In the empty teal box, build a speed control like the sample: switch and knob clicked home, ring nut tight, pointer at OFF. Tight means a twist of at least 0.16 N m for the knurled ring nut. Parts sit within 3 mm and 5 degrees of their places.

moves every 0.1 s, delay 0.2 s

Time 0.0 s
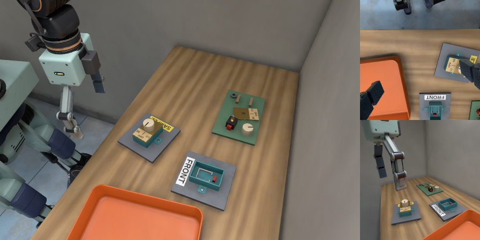C548 R448610359500600500511500599138e376497384

hold
B501501500
B502505500
B503509500
B505514500
B508519500
B510523500
B510526500
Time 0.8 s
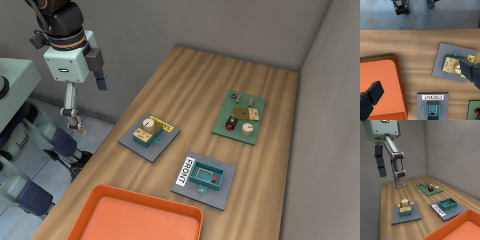C548 R450610362500600500511500599138e378497387

B511529500
B513532500
B514535500
B515536500
B515537500
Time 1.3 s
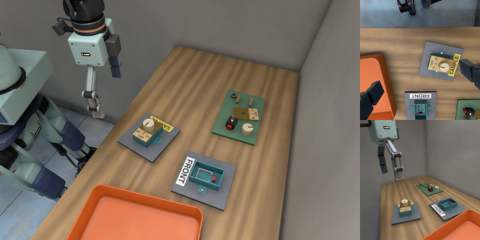C548 R457610376500600500511500599138e385497401

B515538500
B515538500
B515537501
B514535501
B513534500
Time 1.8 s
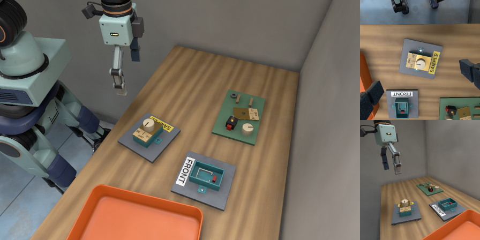C548 R468610395500600500511500599138e396497421

B513531500
B512528500
B510525500
B508522500
B507518500
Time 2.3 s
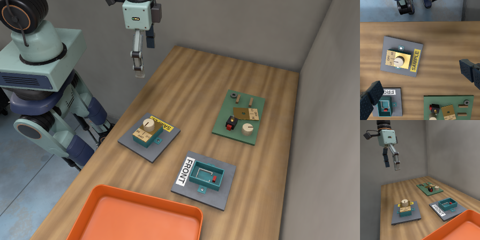C548 R477610412499600500511500599138e405497437

B505513500
B504508500
hold
hold
hold
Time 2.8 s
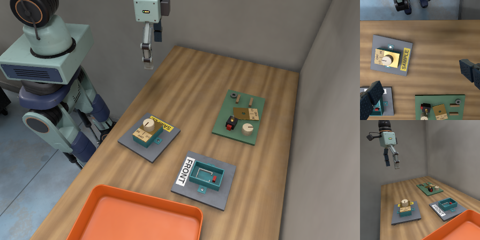C548 R481610421499600500511500599138e409497446

hold
hold
R509504497500502500460
R520509494500505500460
R534515491500507500460
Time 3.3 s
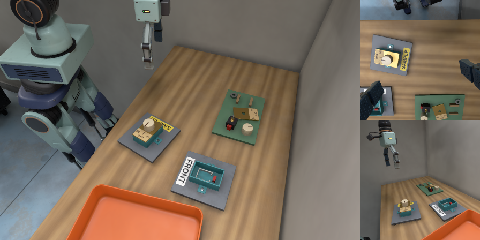C548 R481610420500600500511500599138e409497446

R543519489500509500460
R549523486500511500460
R552524485500512499460
R554524485499512499460
R554524485499512499460
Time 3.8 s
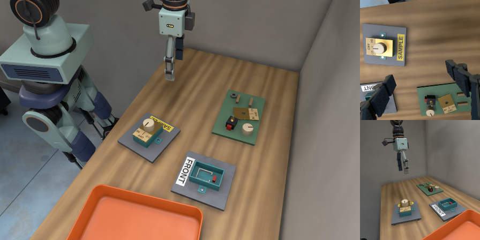C548 R500618415498600501526500597092e431504445

R554524485500512498465
R553524485500512498500
R552525485499512498500
R550527486499511499500
R539530489500509499500
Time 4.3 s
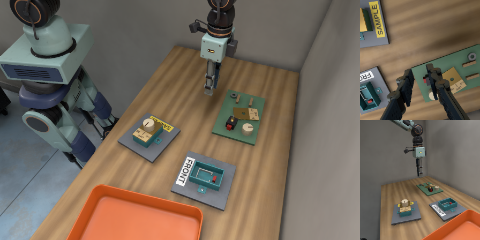C548 R528632407499600501546500589028e457524440

R526532492500506498500
R514527496500504498500
R507521498
R503511499
hold
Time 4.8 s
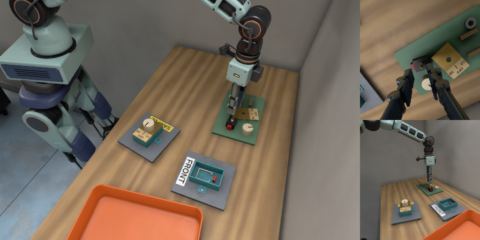C548 R546647402499600501559500581028e472546435

R499500500
hold
R500500500
R501501500
R500507500
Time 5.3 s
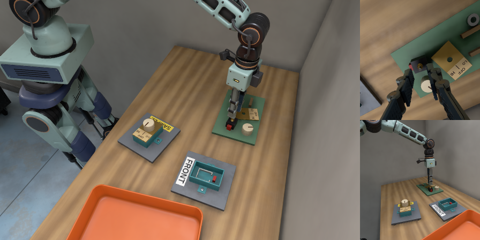C548 R547650402500600500559500581028e472547434

R500514500499500500500
R500516500
R500514501
R500512500
R500510500
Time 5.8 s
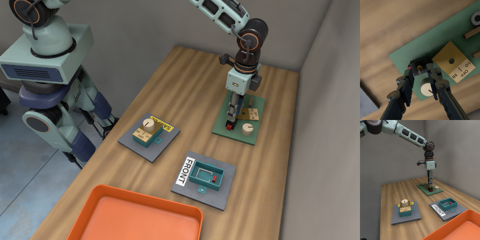C548 R547655402500600499559501581028e473549435

R500506500
hold
hold
R500500500500500500472
hold
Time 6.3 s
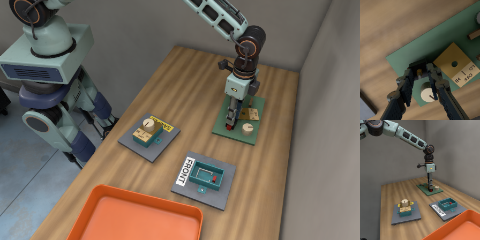C548 R547659402500600499559500581028e474551434

hold
hold
hold
hold
hold
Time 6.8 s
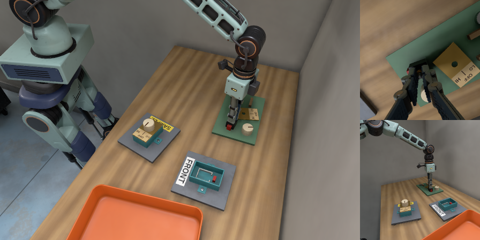C548 R547659402500600499559500581010e474551434

hold
R500490500
R500478500
R499464498500498500500
R497457494500494500500
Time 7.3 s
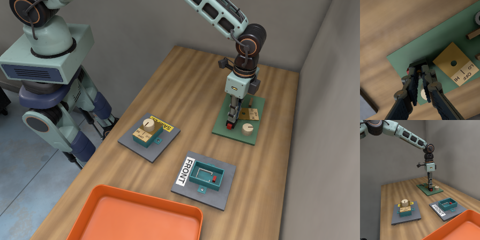C548 R547656402500600499559500581010e474550435

R490458481500483500500
R483467469500471501500
R478482460500462501500
R476494455500457501500e487492473
R475499453500455501500
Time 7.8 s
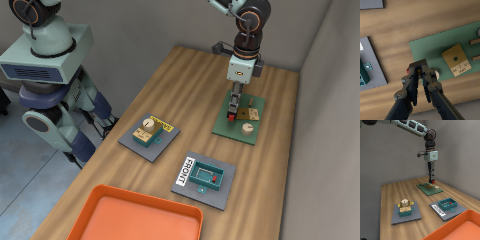C548 R542637393500600499531500595010e467539431

R475500453500455501500
R475500453500455500500
R476500454500456500500
R476503455499457500500
R478507459499460500500
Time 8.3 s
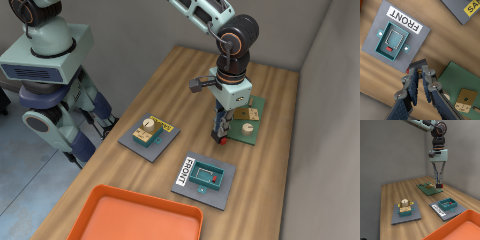C548 R529636368500600500450500587010e460537414

R484515469499469500500
R489522480499479500500
R495524490500489500500
R498520496500496500500
R500512499
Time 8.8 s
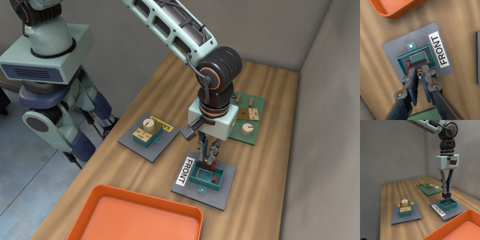C548 R519644351501600500411501546010e454540401

hold
hold
hold
R500506500
R500513500
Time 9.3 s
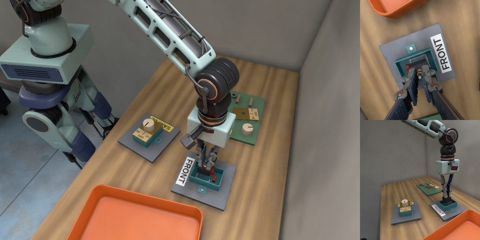C548 R519648350501600500411501545010e455543399

R500515500
R500512500
R500510500
R500512500
R501514500
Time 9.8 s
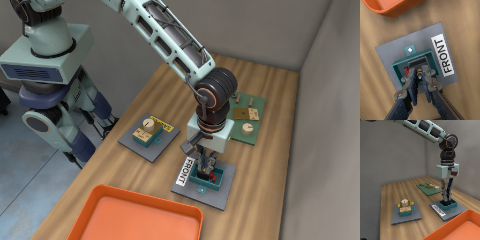C548 R519654350501600500411500545010e456546398

R500517500
R499520500
R499526500
R499527500
hold
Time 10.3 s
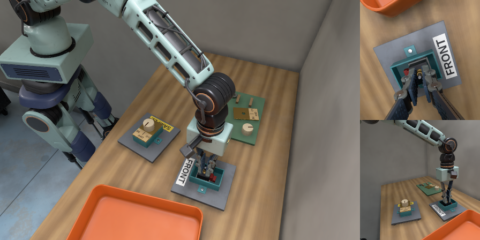C548 R520657350502600499411502545010e456548397

hold
R499516500
R499507500
R499502500
R499497500
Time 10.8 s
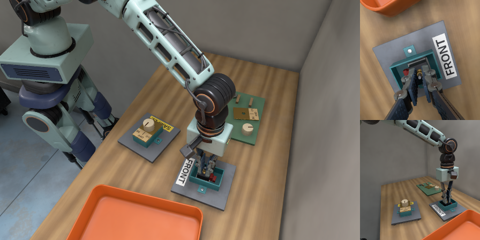C548 R520657350501600500411501545010e457549397

hold
R499496500
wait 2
R499497500500500500518
R499498500
hold
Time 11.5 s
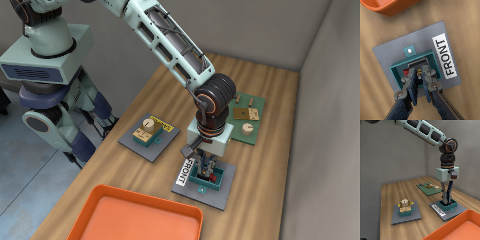C548 R520657350501600500411501545010e456547398

hold
R501501500
hold
hold
hold
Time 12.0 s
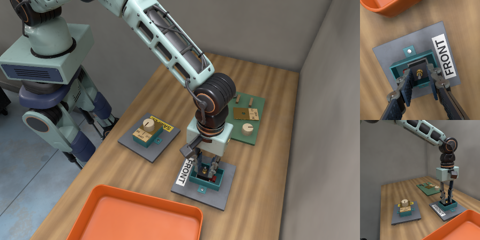C548 R519657350501600500411501545028e456547398

R500490500500500500540
R501479501500499500540
R505468508500498500540
R511467518500497500540
R522478533500495500540
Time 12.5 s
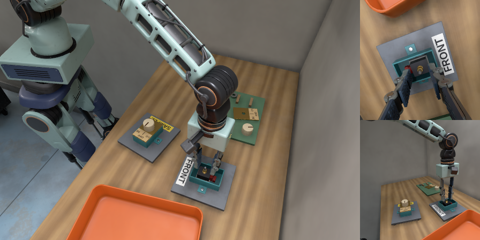C548 R520651350501600500410501544041e455545398

R529493545500493501540
R533500550500492501528
R533500550500491500500
R532500550500492500500
R533501550500492500500e519510526
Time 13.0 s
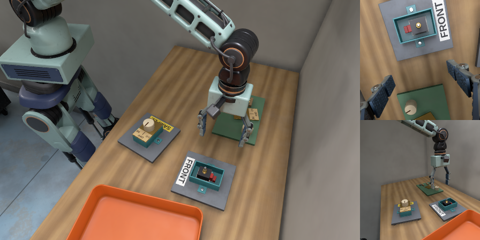C548 R533643371500600500406500533103e459541408

R534501550500492500500
R533501550500492500500
R532501549501492500500
R531503547501492500500
R525511538500493500500
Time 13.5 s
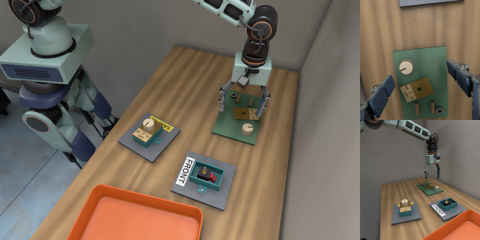C548 R551643398500600500402500518103e469547421

R519519528500495499500
R512526518500497499500
R507528509
R503526503
R501521501
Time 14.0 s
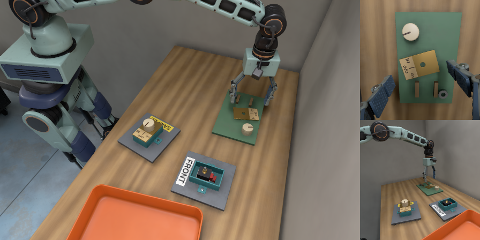C548 R561652415500600500400500509103e477561430

R500512500
hold
hold
hold
R500509500500499500500
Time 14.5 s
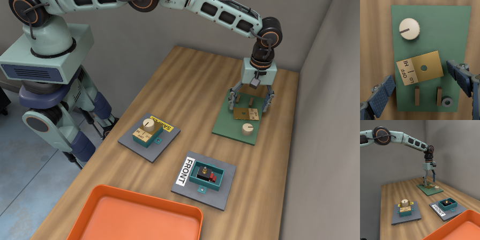C548 R562660415500600500400500509103e478567430

R500517501
R500519501501499500500
R501513501
R500507500
hold
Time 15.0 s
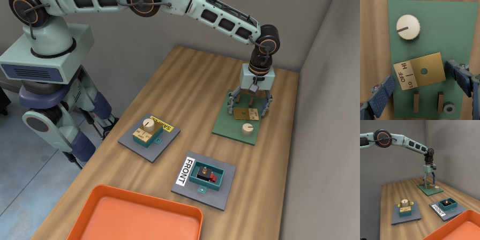C548 R562666415500600501400500508103e479570430

R500500500
R500500499500500500474
hold
hold
hold
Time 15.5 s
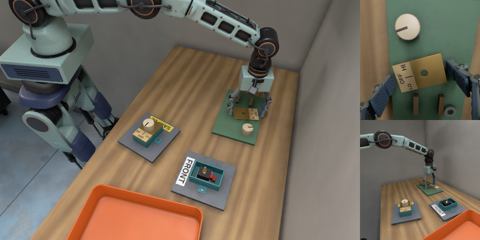C548 R562667415500600501400500507096e479571429

hold
hold
hold
hold
R501489500
R500476500
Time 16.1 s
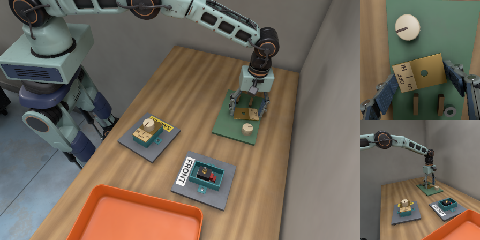C548 R562667415500600501400500507089e479571429

R498460498
R495453492500501500500
R487455478500503500500
R477465464500505501500
R471480454500506501500
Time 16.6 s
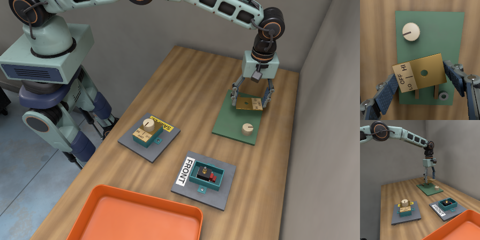C548 R560650413501600500400501508089e477561429

R468493448500506501500
R467500446500507500500
R467499447500507500500
R467499447500507500500
R467500446500507501500
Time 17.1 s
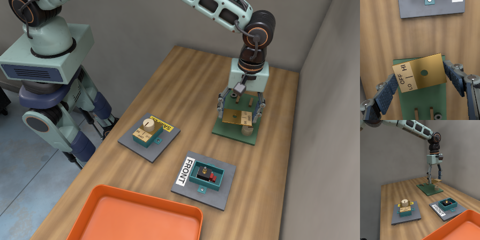C548 R544643387500600501402500520089e467546417

R467499446500507501500
R468500449500506500500
R472505455499505500500
R477510462499505500500
R486515476
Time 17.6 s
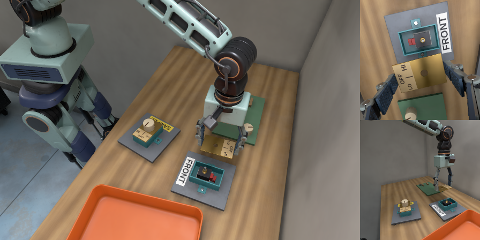C548 R527643358500600501405500532089e458543403

R493516488500502500500
R498511497
hold
R500499501
hold
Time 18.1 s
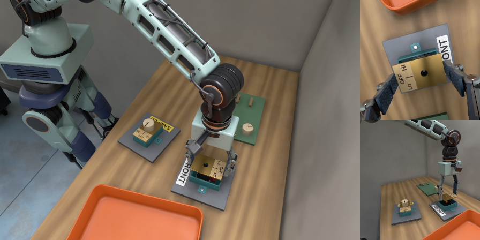C548 R521650349500600501407500536089e455547397

R500500500
R500504500
R500509500500499500500
R500512500
R500512500
R500512500
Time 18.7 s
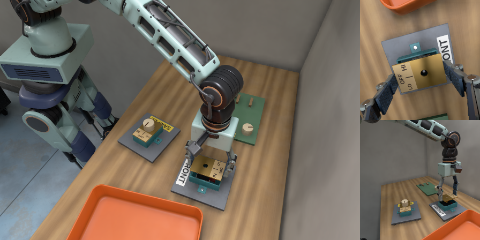C548 R521652349500600501407500536089e456548397

R500511500
R500506500
hold
hold
R500500500
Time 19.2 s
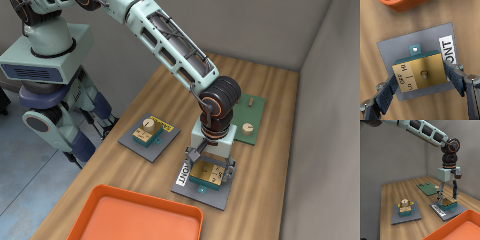C548 R521658349500600501406500535089e457551396

R500501500
R500503500
R500504500
hold
hold
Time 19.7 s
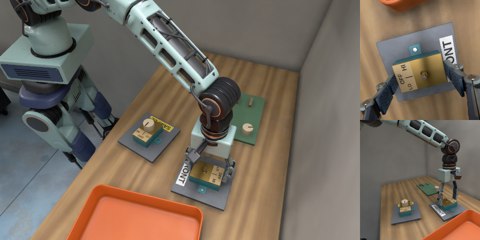C548 R521659349500600501406500535089e457551396

R500501500500501500513
R500499500
R500498500500500500500
hold
hold
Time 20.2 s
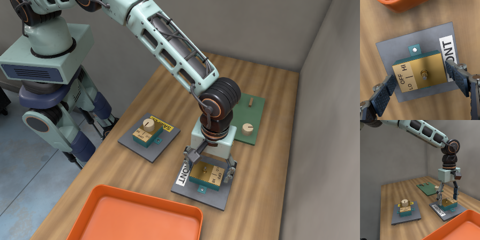C548 R521658349500600501407500536103e457551396

hold
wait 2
R500490501
R501478502500499500500
R503467509500496500500e498482511
R507464520500492500460
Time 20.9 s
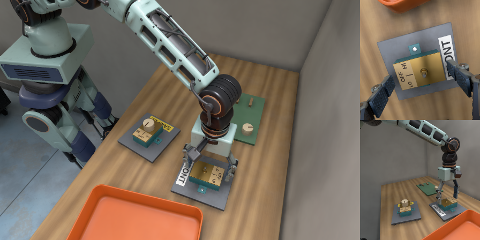C548 R521655349500600501407500536103e457550396

R514475537500484500460
R518491550500478501460
R521500557500475501460
R522501558500474500460
R522499558500474500466
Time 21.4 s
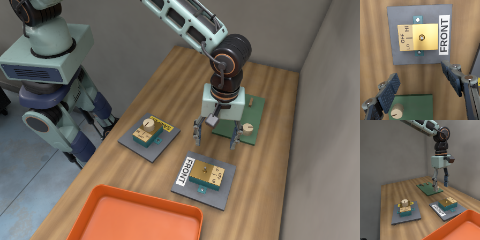C548 R528643367500600500400500510077e456540405

R521500558500475500500
R521500558500475500500
R521500557500475500500
R521500557501475500500
R521500557501475500500
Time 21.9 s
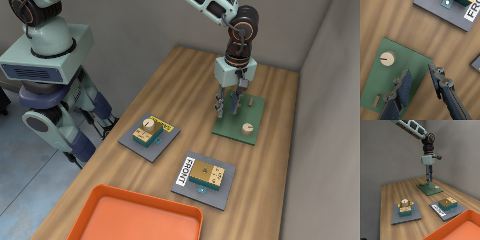C548 R539643399500600500408500462037e461537417

R521500558500475500500
R520502556500476500500
R519507550500478499500
R515515541500482499500
R511523529501488500500
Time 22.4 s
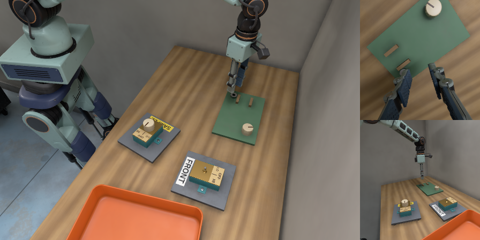C548 R550644429499600500434499425037e468541428

R506527516501493500500
R503526506
R501521502500499499500
R500513500
hold
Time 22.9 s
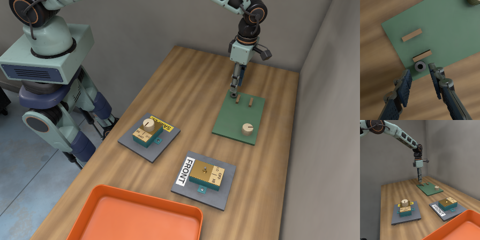C548 R554656440500600500448500415037e474551434

hold
hold
R499508500
R499516500
R499519500
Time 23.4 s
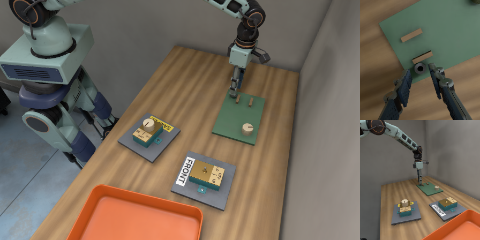C548 R554658440500600500448500415037e474552434

R499515501
hold
R500502500
hold
R500501500500500500476
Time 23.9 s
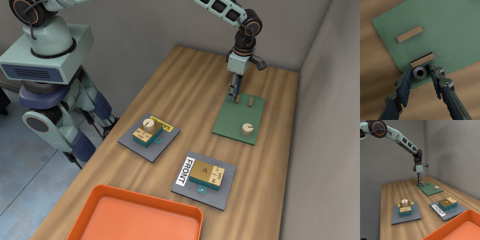C548 R554665440500600500448500415036e476555434

hold
R499500500
hold
hold
hold
